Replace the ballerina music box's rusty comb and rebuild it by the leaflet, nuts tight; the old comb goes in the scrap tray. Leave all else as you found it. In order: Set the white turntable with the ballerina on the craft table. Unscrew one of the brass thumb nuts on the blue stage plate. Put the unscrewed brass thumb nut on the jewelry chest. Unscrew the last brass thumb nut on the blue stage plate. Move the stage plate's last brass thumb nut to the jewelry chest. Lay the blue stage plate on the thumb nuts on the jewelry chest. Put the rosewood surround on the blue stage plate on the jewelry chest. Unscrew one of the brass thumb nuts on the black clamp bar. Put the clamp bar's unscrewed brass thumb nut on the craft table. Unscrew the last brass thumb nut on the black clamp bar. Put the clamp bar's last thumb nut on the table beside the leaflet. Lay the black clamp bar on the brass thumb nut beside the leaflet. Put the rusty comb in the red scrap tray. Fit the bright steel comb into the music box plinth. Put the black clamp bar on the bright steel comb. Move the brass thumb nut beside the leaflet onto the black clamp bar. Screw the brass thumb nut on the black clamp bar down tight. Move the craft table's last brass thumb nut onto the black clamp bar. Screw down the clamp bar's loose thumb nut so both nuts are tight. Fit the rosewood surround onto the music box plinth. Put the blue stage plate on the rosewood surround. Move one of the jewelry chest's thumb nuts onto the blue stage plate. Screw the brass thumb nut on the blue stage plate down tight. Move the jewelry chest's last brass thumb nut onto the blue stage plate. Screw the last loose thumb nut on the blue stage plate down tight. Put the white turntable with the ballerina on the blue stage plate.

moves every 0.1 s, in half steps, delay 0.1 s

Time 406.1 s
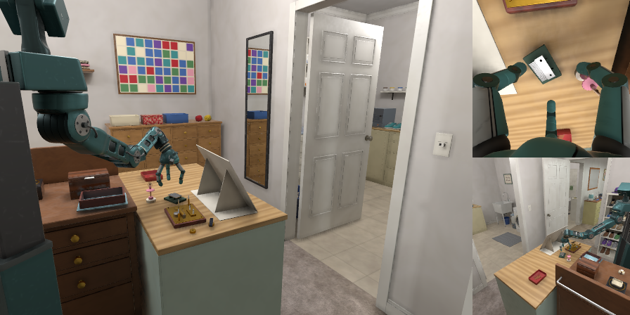C513 R422610584500600500401500515093t500446653i548527653m453527653e395563523

R500534500
R500518500
hold
hold
Ri493496500m501500500
Ri496497501
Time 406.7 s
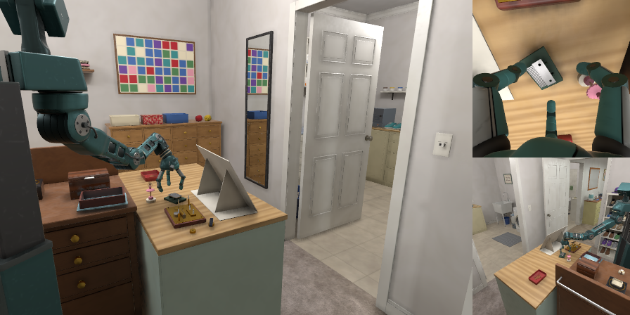C513 R422616584500600500401500515093t500446653i548527653m453527653e395565522

Ri497498502
Ri497498502
Ri496498501
Ri495497501
Ri495497501
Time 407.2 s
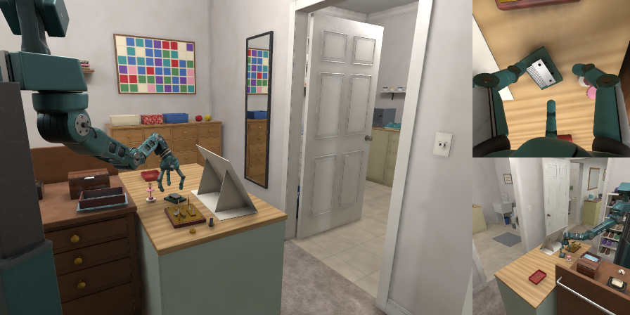C513 R422616584500600500401500515087t500446653i541524655m453527653e395565522

Ri495497500
Ri494497500
Ri494497500
Ri495497500
Ri494497500
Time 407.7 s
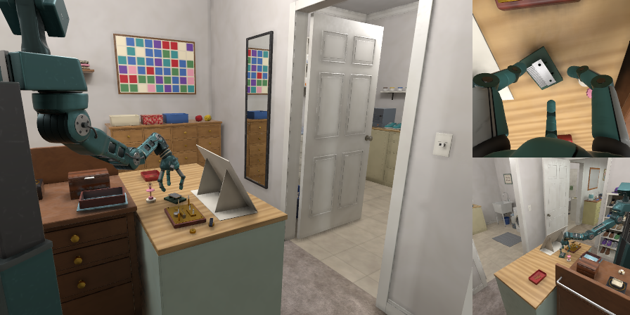C513 R422616584500600500401500515081t500446653i533519655m453527653e395565522

R500502500i494497500
R500512500i494497500
R500524500i494497499
R501536498i494496499
R501540498i494497499
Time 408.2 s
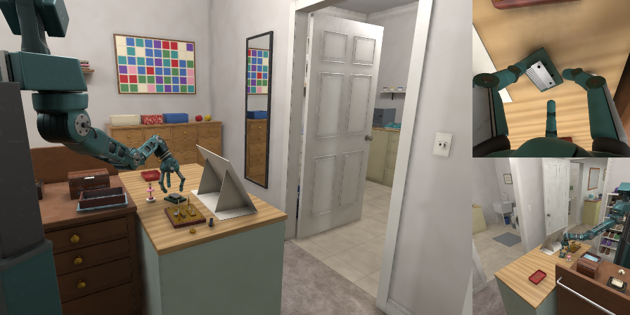C513 R422620584500600500401500515075t500446653i525515655m453527653e395565522

R501538498i494497499
R500532500i494497499
R502524501i494497499
R500518500i496498499
R500510500
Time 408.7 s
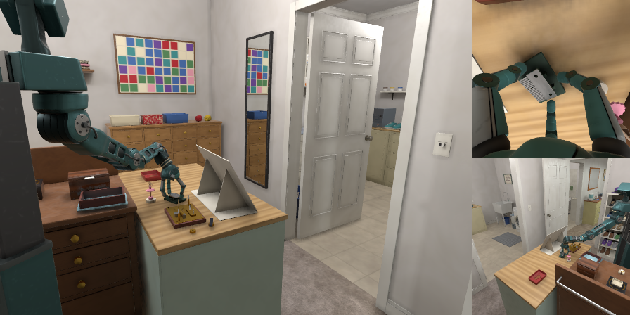C513 R422628584500600500401500515069t500446653i517510653m453527653e395566521

hold
hold
Rt500511500m507496500
hold
Rt500511500m507496500
Rt500510499m506496500
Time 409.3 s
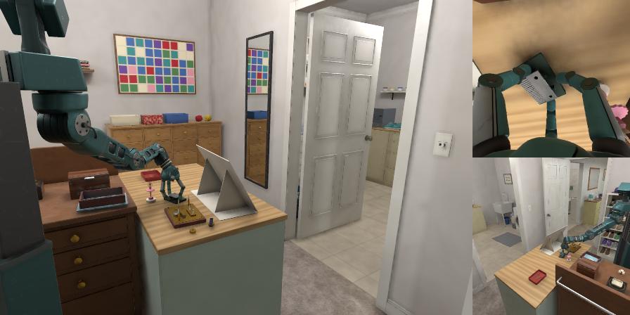C513 R422629584500600500401500515059t500454653i516509653m458524653e395566521

Rt500511498m507496499
hold
Rm509495499
Rt500507499
Rt500506499
Rm510495499
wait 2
R500496500
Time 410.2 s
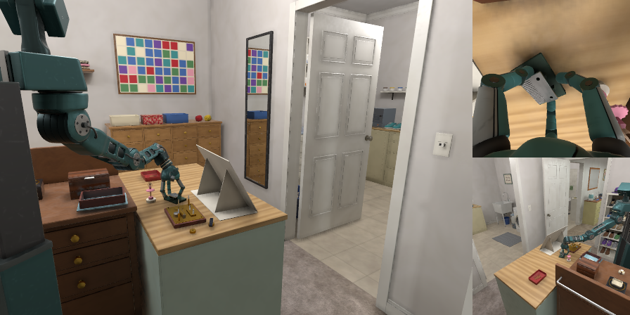C513 R422629584500600500401500515057t500458653i516509653m456525653e395566521

R500490500
R500486500
R500484500
R500482500
R500480500
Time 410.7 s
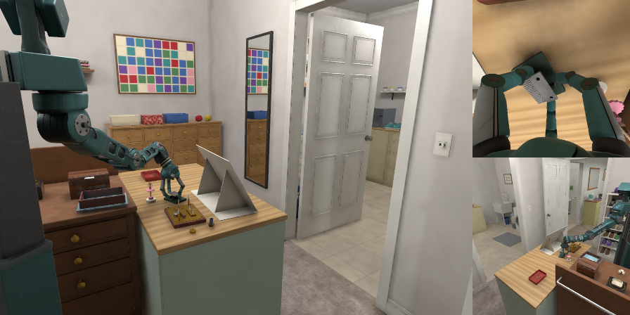C513 R422627584500600500401500515057t500458653i516509653m456525653e395566521

R500476500
R500472500
R500470500
R500470500
R501472498
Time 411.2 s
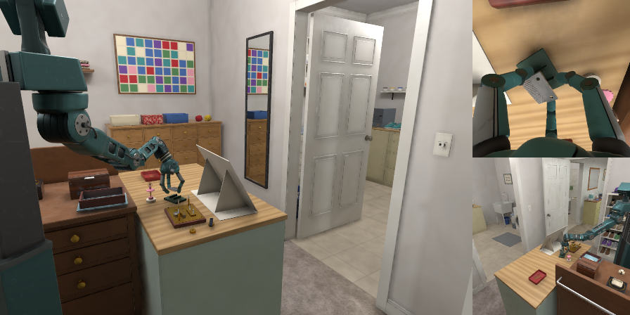C513 R422620584500600500401500515057t500458653i516509653m456525653e395566521

R500474500
R500482500
R500488500
R500494500
hold
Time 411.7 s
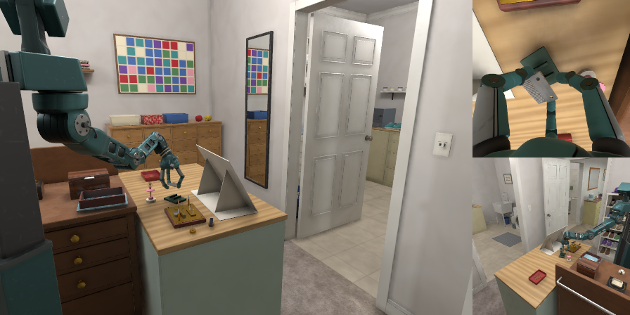C513 R422614584500600500401500515057t500458653i516509653m456525653e395565522

hold
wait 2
E492501
E470504
E437508
E404513
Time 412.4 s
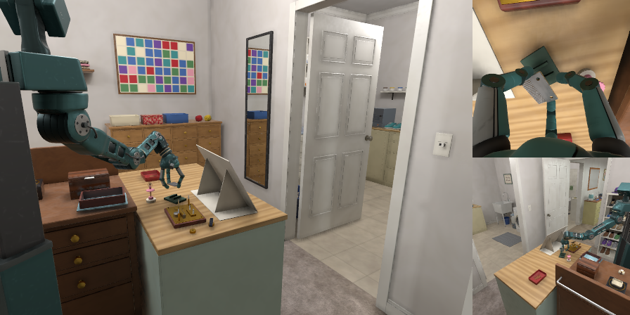C513 R422614584500600500401500515057t500458653i516509653m456525653e395565522

E378516
E365518
E367517
E383515
E414511
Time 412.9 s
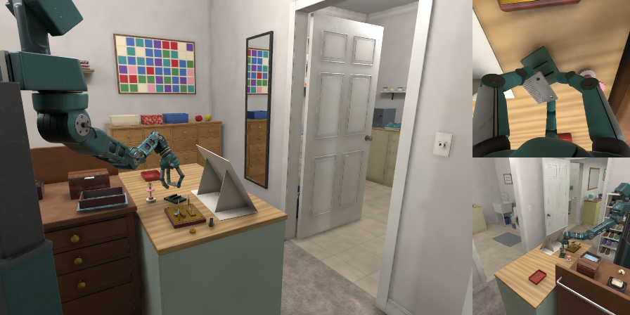C513 R422614584500600500401500515057t500458653i516509653m456525653e395565522

E450507
hold
hold
hold
hold
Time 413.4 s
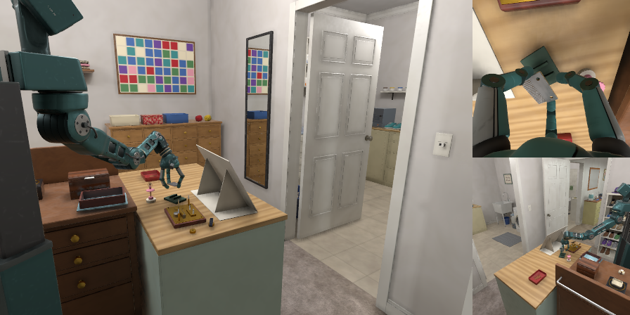C513 R422614584500600500401500515057t500458653i516509653m456525653e395565522

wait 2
R500498500
R500490500e500490500
R500476500e500476500
R500462500e500462500
R502450499e500456500
R502444499e501454502
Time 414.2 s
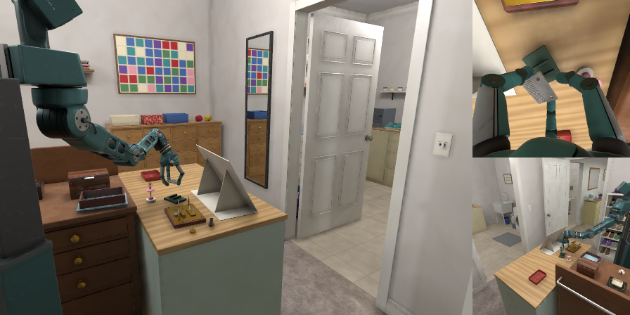C513 R422609584500600500401500515057t500458653i516509653m456525653e395560522

R500452500e500456500
R500456500e500458500
R499458498e500460500
R500460500e500460500
R500462500e500460500
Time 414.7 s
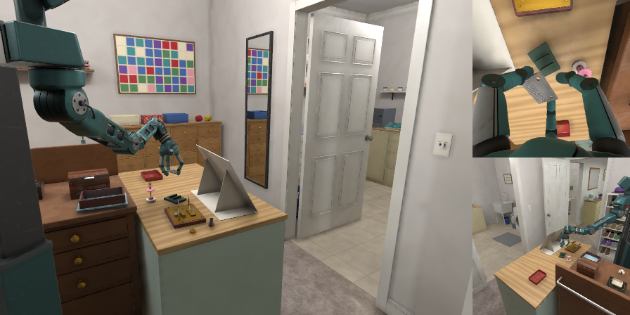C513 R422596584500600500401500515057t500458653i516509653m456525653e395549522

R500460500e500460500
R500460500e500460500
R500460500e500460500
R500466500e500462500
R499476498e500466497
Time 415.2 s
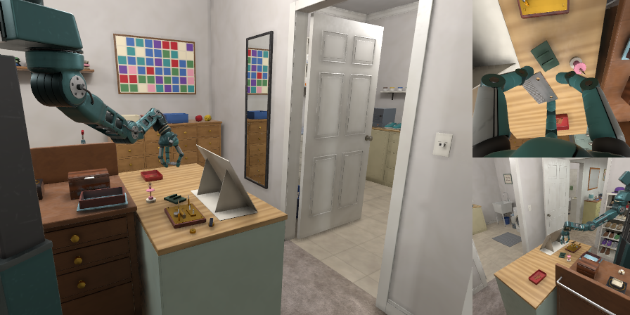C513 R422586584500600500401500515057t500458653i516509653m456525653e395538522

Re500484497
R500498500
hold
hold
hold
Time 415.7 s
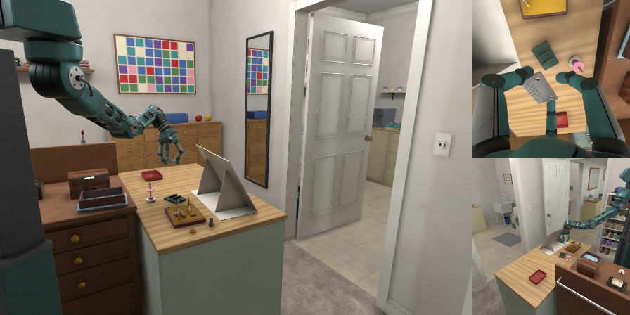C513 R422583584500600500401500515057t500458653i516509653m456525653e395533522

R513512494504514505500
R528526487508530509500
R539538481507544512500
R545544479509554514500
R545544479511558514500
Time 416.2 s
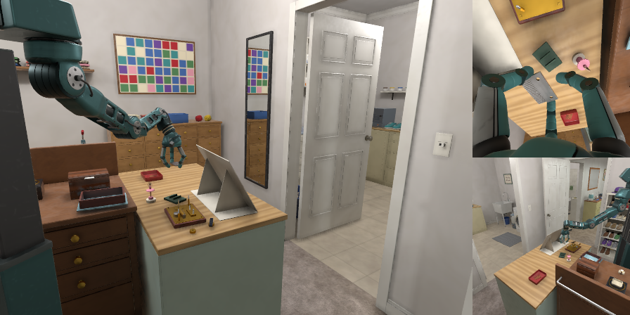C513 R427588582495600504406494534057t500458653i516509653m456525653e400534521

R542540479511560514500
R536536478510560512500
R535534480510560510500
R532532482509560508500
R530528483508560507500
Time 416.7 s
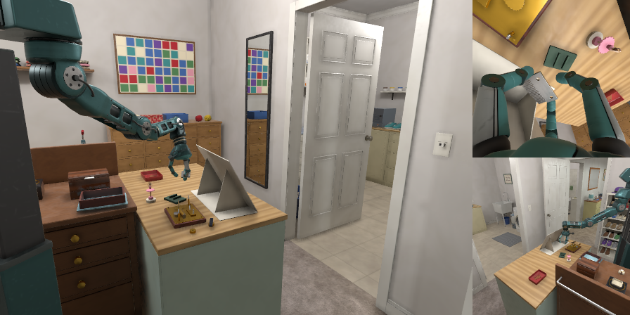C513 R438599577490598519439479577057t500458653i516509653m457525653e410534517

R527524486506560508500
R523524487506560508500
R520518489508562507500
R517516489508562507500
R513514494506560508500
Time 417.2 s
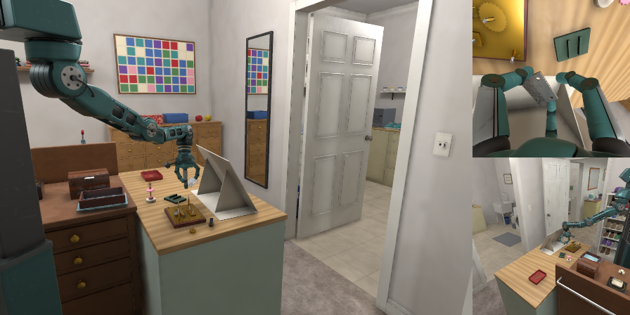C513 R445606573498595530492470595057t500458653i516509653m457525653e416535514

R512510496505560506500
R509508498505562506500
R506508498505562509500
R506504498505560509500
R505502496503560510500
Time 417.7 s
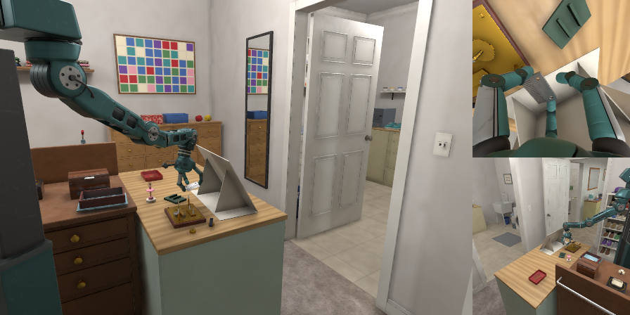C513 R448609572510594533547467582057t500458653i516509653m457525653e419538511

R505502493502560512500
R507502489500560510500
R507502487499560511500
R509502482499560514500
R512504477497560515500
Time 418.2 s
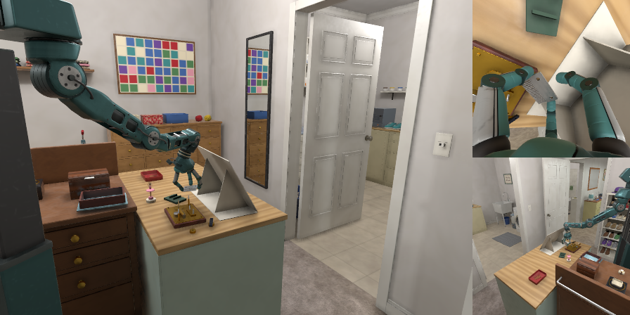C513 R450609570518595526586472543057t500458653i516509653m457525653e420542507

R516506472497560515500
R519508466494560515500
R518508462493558516500
R519508459492556519500
R519510456492554519500
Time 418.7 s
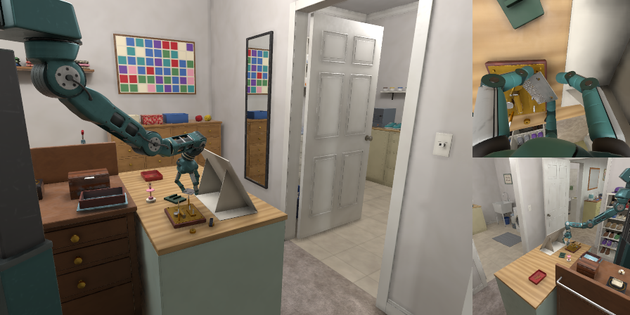C513 R454611562514598512599487491057t500458653i516509653m457525653e424546501

R519508459493548516500
R515508465491540515500
R511506473493530511500
R508504481496520508500
R504502489498510504500
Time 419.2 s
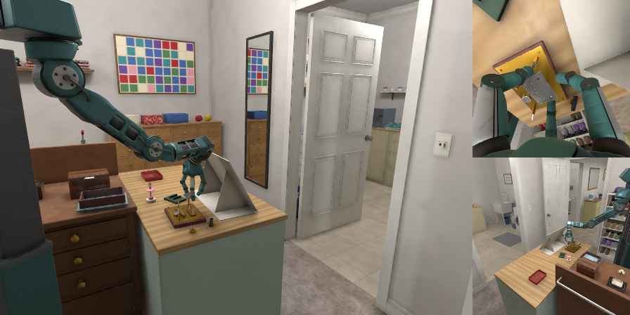C513 R458613552502600501588499452057t500458653i516509653m457525653e427549494

R500500497498504501500
hold
hold
hold
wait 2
R501500473
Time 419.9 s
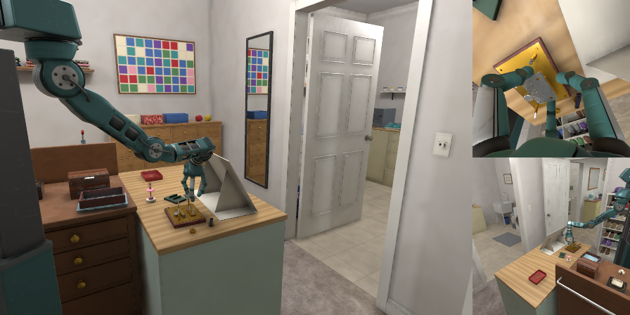C513 R458614550500600500585500448057t500458653i516509653m457525653e428549494

R504502448500498500500
R505510442
R503518453501498502500
R501526473500498500500
R499528493
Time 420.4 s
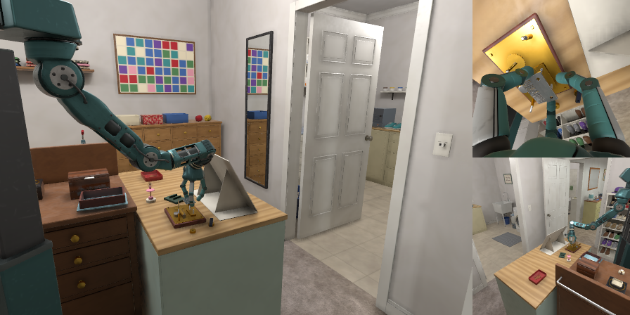C513 R459616540500600501586501449057t500458653i516509653m457525653e425556486

R500522503
R500516503
R500510500
R499508498
R498506501
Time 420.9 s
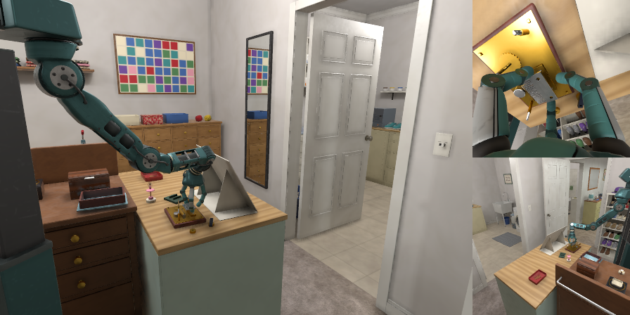C513 R459621539500600500586500449057t500458653i516509653m457525653e425556485

R498506504
R498504501
R498502494
R502500493
R506500495
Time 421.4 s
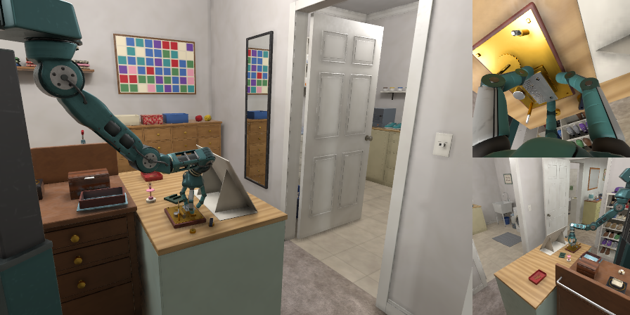C513 R458623539500600500586500449057t500458653i516509653m457525653e425557485

R506500501
R504500505
R499500506
R495500504
R497502500
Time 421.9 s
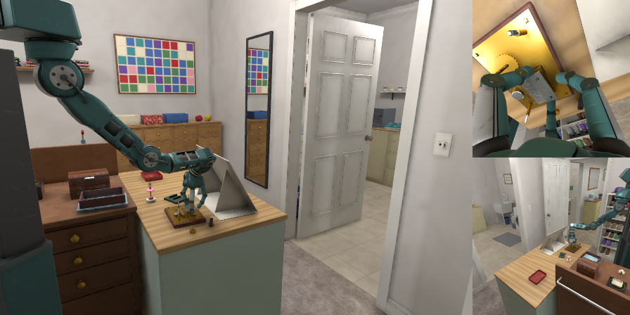C513 R459623539500600500586500449057t500457653i516509653m457525653e426556486

R500504497
R500508497
R499510498
R500512500
R500514500
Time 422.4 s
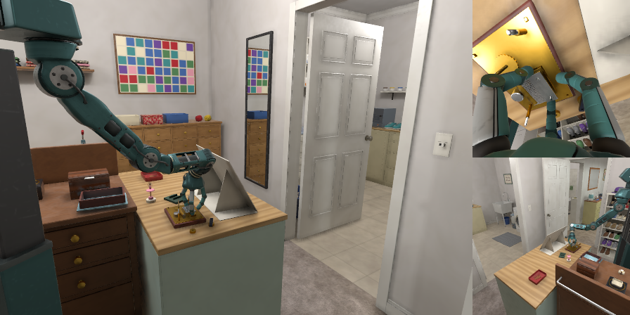C513 R459625539500600500586500449057t500458653i516509653m457525653e426556486

R500512500
R500512500
hold
hold
Rm505497500
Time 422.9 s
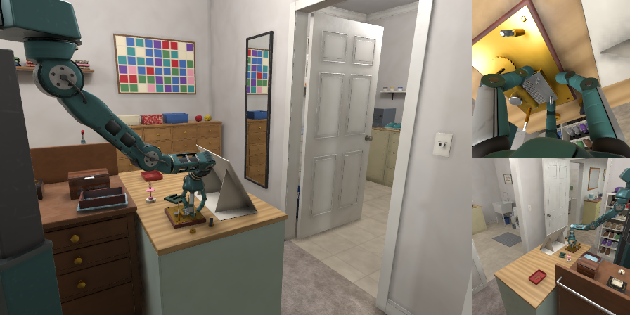C513 R459627539500600500586500449057t500458653i516509653m457525653e426555487

hold
hold
R499502498
R499500498
hold
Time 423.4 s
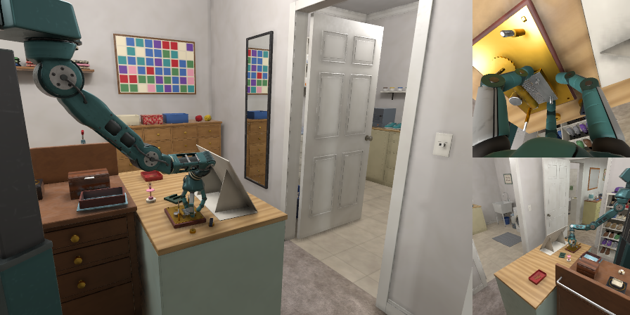C513 R459627539500600500586500449057t500458653i515509653m456525653e426555486

hold
Rt500489501m497502500
R502500499t500488501m496503500
Rt500488501m494503500
R500500500t500492499m495503500
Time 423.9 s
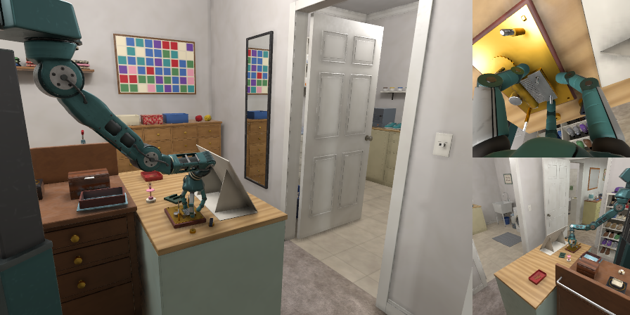C513 R459627539500600500586500449065t500448654i515509653m454527653e426555486

Rt500498499m499500500
Rt500501499m502499500
Rt500503499m506497500
Rt500502500m507496500
Rm507496500
Rm501499500
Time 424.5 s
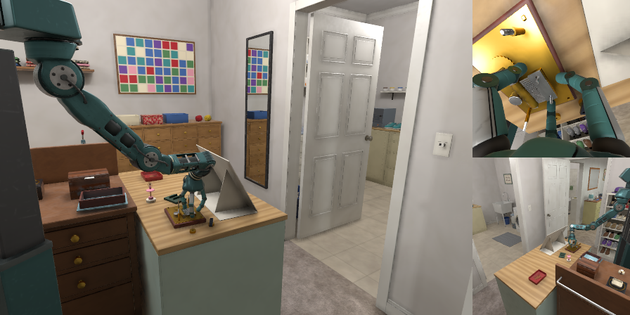C513 R459627539500600500586500449065t500447652i515509653m455526653e426556486

Rm499501500
Rm497502500
Rt500507500i516509501m504498500
R500496500t500501500i529517500m500500499
R500490500t500497500i530517500m497502500
R500484500i520512499m495503500
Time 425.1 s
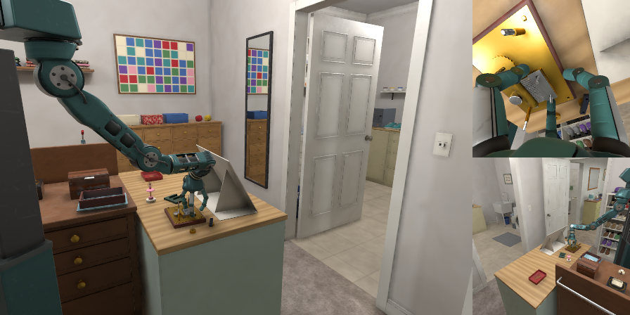C513 R459626539500600500586500449076t500450653i533519654m456525653e426556486

R500480500m496502500
R500478500
R500476503500498500500
R499476518506488495500
R500476536514476486500
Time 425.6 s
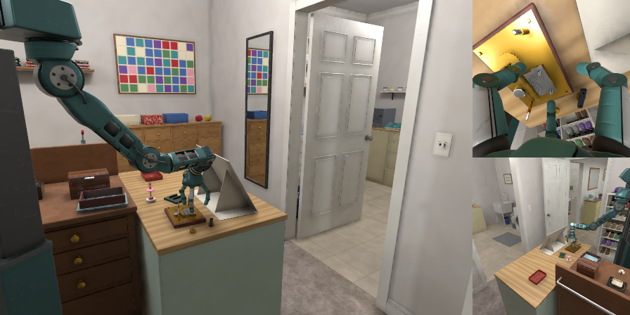C513 R459621539501600501587500451093t500446653i547527653m452528653e425556486

R500472551521464478500
R499468562523456474500
R498464568524452473500
R497462569526452471500
R489460566526452471500
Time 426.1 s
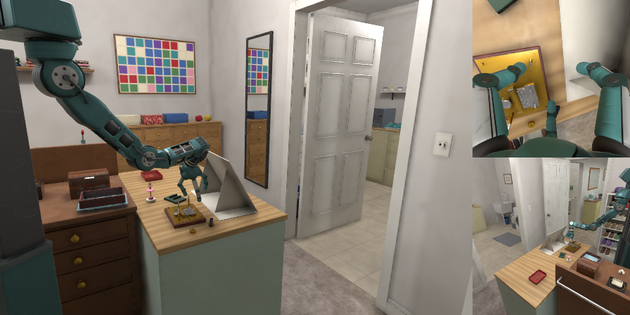C513 R459612555517595524598486484093t500446653i547527653m452528653e422556489

R482456564524450473500
R476454563524450473500
R473454563524450473500
R467456558523450474500
R462452554523450474500
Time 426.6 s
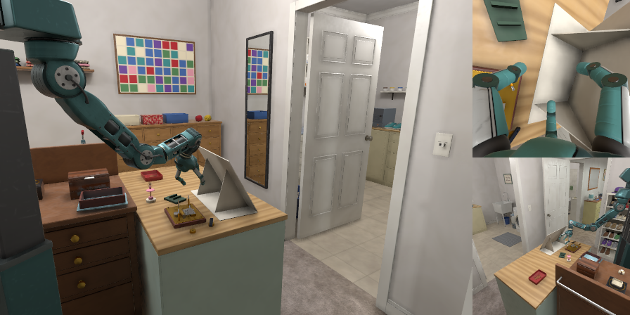C513 R454600573522581555589460523093t500446653i548527653m452528653e418556493

R458452550523450471500
R455454546521450472500
R453454541521448472500
R448454534520448471500
R446458528517450471500
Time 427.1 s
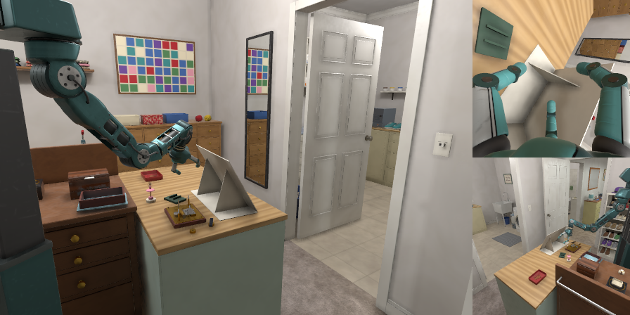C513 R441586587509563577557433548093t500446653i548527653m452528653e414556496

R445460524517450471500
R445462518517448471500
R445466511516448472500
R447472504515448470500
R449478497513448469500
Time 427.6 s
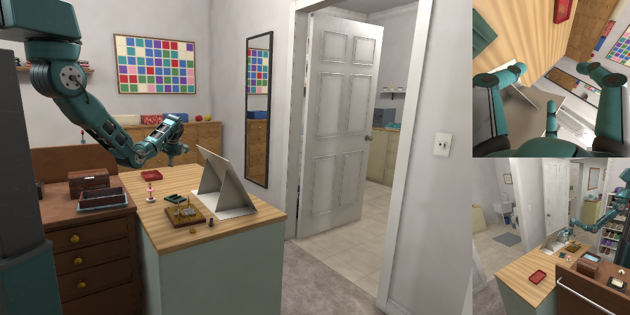C513 R426576592485551585511416553093t500446653i548527653m452528653e409557498

R453482489512450467500
R458488483509450467500
R464496475508450465500
R474502467507450464500
R486512457503450462500
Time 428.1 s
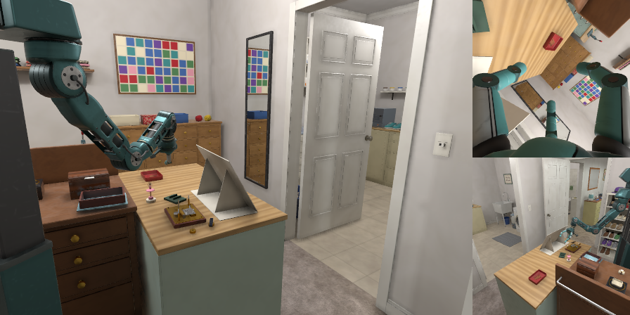C513 R414573587462552576461416538093t500446653i548527653m452528653e406559497

R500522449499452460500
R524536437493458459500
R545550428490462459500
R562556424487470464500
R572558424483480470500
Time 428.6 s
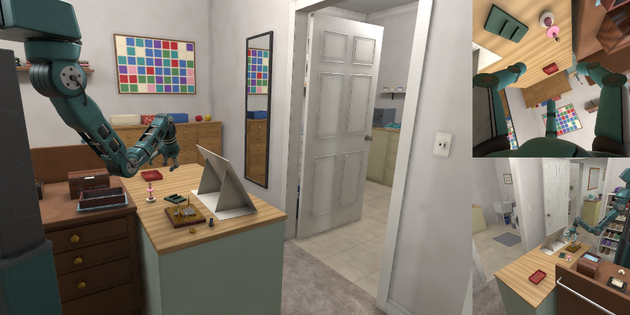C513 R419583570457571556423439517093t500446653i548527653m452528653e405563490

R578560424481488474500
R579558429484492477500
R579556429484496480500
R580556427482498481500
R583554428482498481500
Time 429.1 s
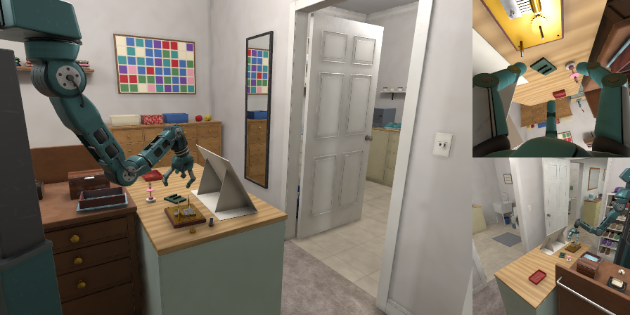C513 R441599550470586540410460517093t500446653i548527653m452528653e407567481

R584554429479496481500
R586552431479494481500
R587548432479490481500
R588544434478486479500
R589538441478482476500
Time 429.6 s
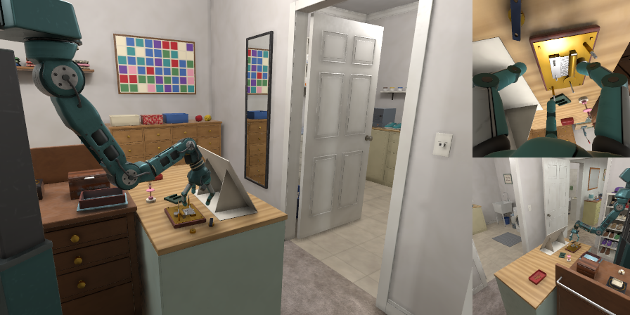C513 R464613530483596522404479516093t500446653i548527653m452528653e411568475

R583528453478476476500
R573516467478474479500
R556508480483478483500
R538504487490484488500
R521500494494492492500
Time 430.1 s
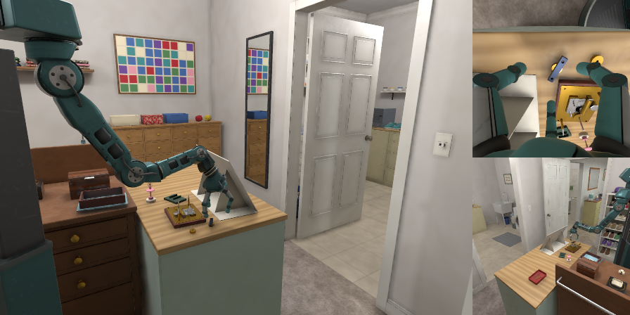C513 R484619519497600502400498498093t500445653i548527653m452528653e417566476

hold
hold
hold
hold
Rt500511500i499500500m501499500
Rt500506501
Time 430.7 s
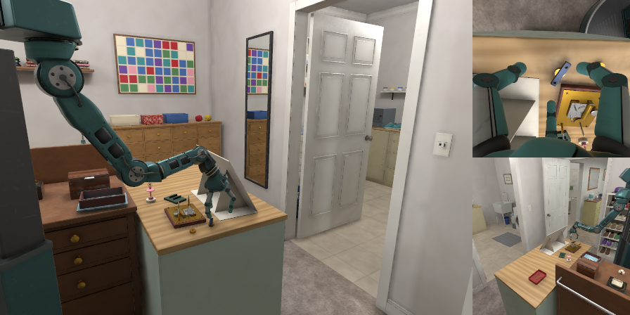C513 R485619519500600500400500496093t500445653i548527653m452528653e417565476

Rt500505502
Rt500504502
Rt500506501
Rt500508500
Rt500508500
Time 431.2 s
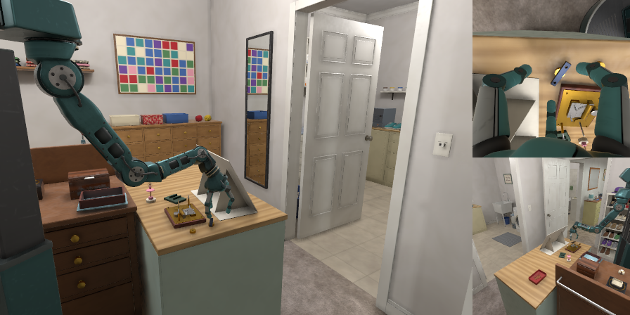C513 R485619519500600500400500496085t500456655i547527653m453527653e417565476

Rt500508500
Rt500508500
Rt500508500
Rt500508499
Rt500508499
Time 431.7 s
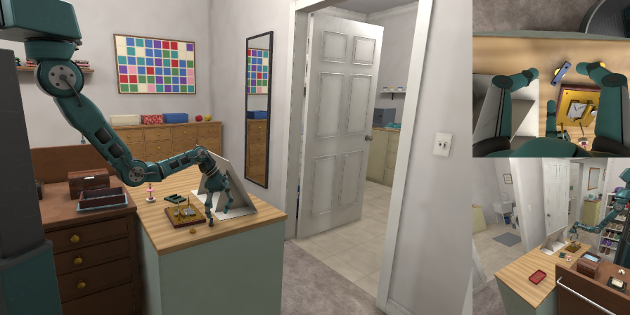C513 R485619519500600500400500496077t500468655i547527653m453527653e417565476

R500502500t500508499
R500512500t500508499
R500524500t500507499
R500534500
R497538500
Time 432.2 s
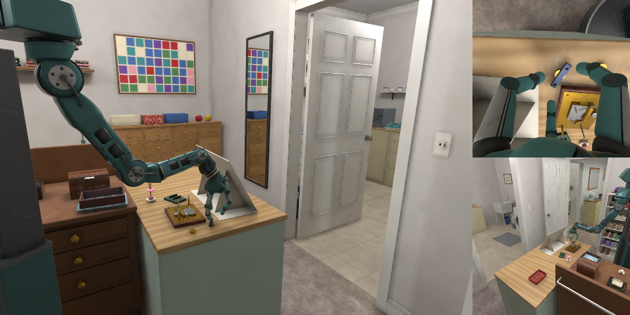C513 R485621519500600500400500496069t500480653i547527653m453527653e417565476

R497536500
R500530500
R500522500
R500516500
R500510500
